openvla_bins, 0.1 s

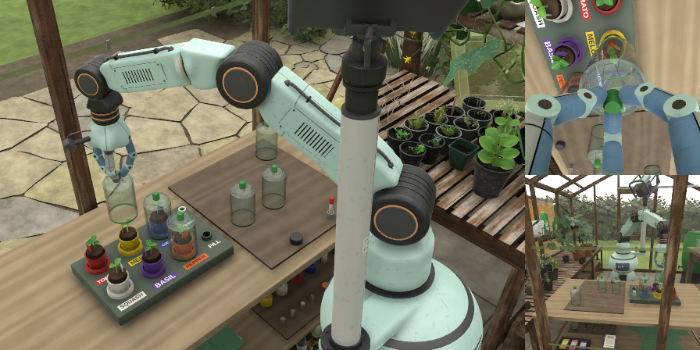R -343 -4 1320, 0 80 60, -9 -60 80, 13, tips 0 -14 146, 13 8 146, -12 7 146. Base. Camera 1076, 1 -80 -60

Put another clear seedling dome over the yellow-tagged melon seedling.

128 135 133 128 128 128 0 128 128 128 128 128 128 128 128 128 128 128 128
